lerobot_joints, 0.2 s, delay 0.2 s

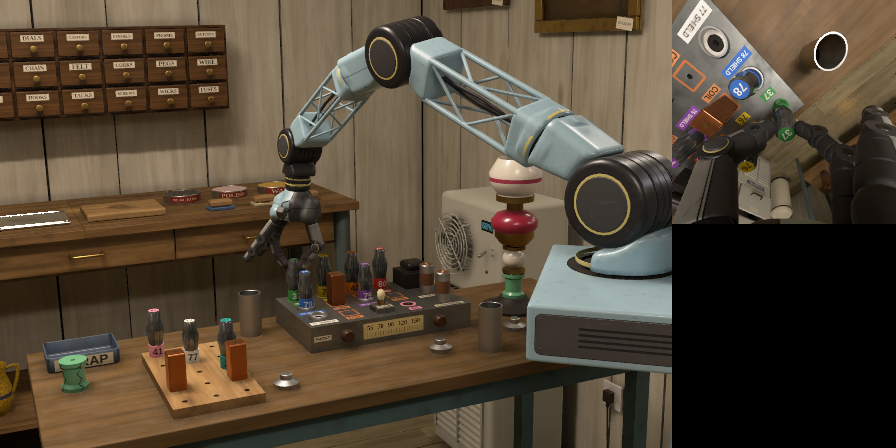R joints 27 59 -12 64 16 53 -39, 801 -480 156, 9 -1 -100, 99 -6 9, 22, tips 0 -22 174, 30 108 170, 0 23 178, -30 108 170. Torso joints 563. Base. Camera 44 1346 669, 33 -92 -21, -94 -33 -3
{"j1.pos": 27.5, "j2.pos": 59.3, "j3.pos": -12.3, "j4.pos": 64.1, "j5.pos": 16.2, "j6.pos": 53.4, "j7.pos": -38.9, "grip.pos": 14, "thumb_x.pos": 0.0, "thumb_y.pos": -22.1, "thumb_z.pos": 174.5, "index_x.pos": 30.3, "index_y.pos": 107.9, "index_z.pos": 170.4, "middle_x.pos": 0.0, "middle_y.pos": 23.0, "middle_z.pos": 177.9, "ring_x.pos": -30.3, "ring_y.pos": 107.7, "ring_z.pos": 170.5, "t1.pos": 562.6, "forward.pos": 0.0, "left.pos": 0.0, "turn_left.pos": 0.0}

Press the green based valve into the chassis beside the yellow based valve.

{"j1.pos": 27.4, "j2.pos": 59.4, "j3.pos": -12.4, "j4.pos": 64.0, "j5.pos": 16.2, "j6.pos": 53.5, "j7.pos": -38.9, "grip.pos": 23, "thumb_x.pos": 0.0, "thumb_y.pos": -30.3, "thumb_z.pos": 175.0, "index_x.pos": 30.3, "index_y.pos": 115.9, "index_z.pos": 164.4, "middle_x.pos": 0.0, "middle_y.pos": 29.3, "middle_z.pos": 177.7, "ring_x.pos": -30.3, "ring_y.pos": 116.8, "ring_z.pos": 164.5, "t1.pos": 562.6, "forward.pos": 0.0, "left.pos": 0.0, "turn_left.pos": 0.0}
